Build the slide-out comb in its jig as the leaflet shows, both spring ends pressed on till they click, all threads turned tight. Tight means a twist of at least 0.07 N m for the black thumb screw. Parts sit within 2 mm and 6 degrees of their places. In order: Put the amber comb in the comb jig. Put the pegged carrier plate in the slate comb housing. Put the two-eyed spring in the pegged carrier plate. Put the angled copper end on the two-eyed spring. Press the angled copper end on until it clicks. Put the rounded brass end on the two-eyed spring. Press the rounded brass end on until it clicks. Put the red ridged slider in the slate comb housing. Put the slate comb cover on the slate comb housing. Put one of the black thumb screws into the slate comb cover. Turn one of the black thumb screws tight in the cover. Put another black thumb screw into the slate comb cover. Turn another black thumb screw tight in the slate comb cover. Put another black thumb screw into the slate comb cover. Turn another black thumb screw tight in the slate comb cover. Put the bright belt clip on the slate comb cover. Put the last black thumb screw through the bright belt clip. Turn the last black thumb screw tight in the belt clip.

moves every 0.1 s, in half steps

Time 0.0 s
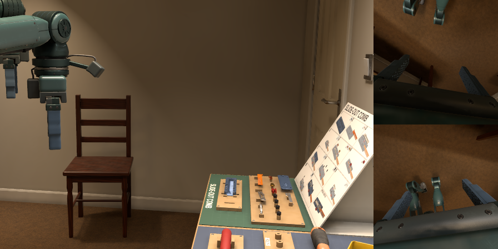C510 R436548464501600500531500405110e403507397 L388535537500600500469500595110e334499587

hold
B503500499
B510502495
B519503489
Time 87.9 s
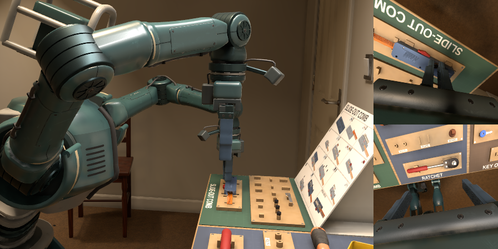C510 R519548451500600500492500400110e463507402 L534601575500600500495500600009e479539627

L500500500500624500500e500504502
L500500500500624500500
L500500500500624500500
L500500500500624500500e500506502
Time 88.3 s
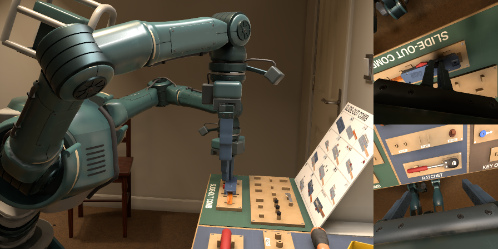C510 R519548451500600500492500400110e463507402 L534601575500600500575500567009e479541628

L500500500500624500500
L500500500500624500500e500500500
L502500500500624500500
L502500500500624500500
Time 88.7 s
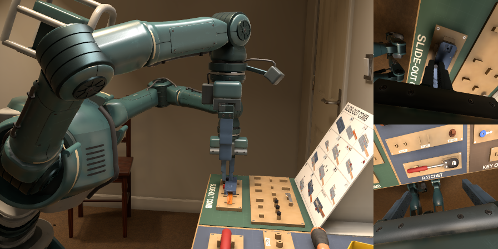C510 R519548451500600500492500400110e463507402 L534601575500600500599500483009e480541628

L500500500500624500500e500502500
L500500500500622498500
L500500500500624498500
L500500500500624500500
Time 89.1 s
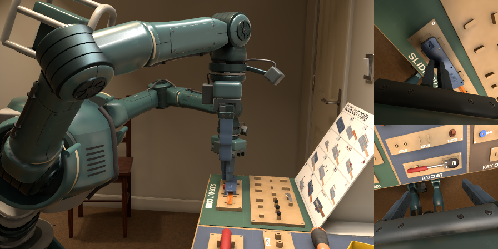C510 R519548451500600500492500400110e463507402 L534601575501600500549499413009e480543628

L500500500500624500500e500500500
L500500500500624500500
L500500500500624500500
L500500500500616500500
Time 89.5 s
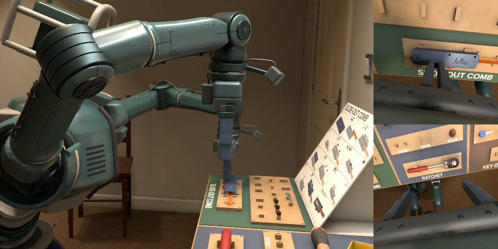C510 R519548451500600500492500400110e463507402 L534601575500600500474500404009e480544628

L500500500500574500500
L500500500500530500500
hold
hold
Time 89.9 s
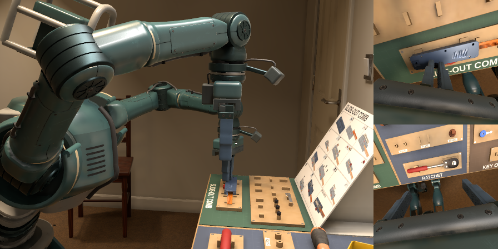C510 R519548451500600500492500400110e463507402 L534601575500600500443500418009e480544628

L500500500500450500510e498490500
L500500500500400500506
L500500500500378500500
L500500500500376500500e500494498
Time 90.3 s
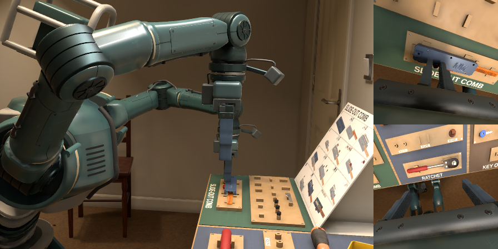C510 R519548451500600500492500400110e463507402 L534601575500600500507500400015e480543628

L500500500500376500500
L500498500500376500500
L500500500500376500500e498496501
L500500500500376500500
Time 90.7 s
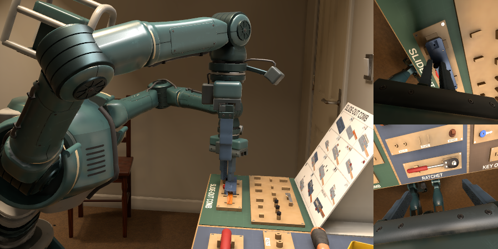C510 R519548451500600500492500400110e463507402 L534601575500600500582499443015e480542628

L500500500500376500500e500494498
L500500500500376500500
L500500500500376500500e498492500
L500500500500376500500
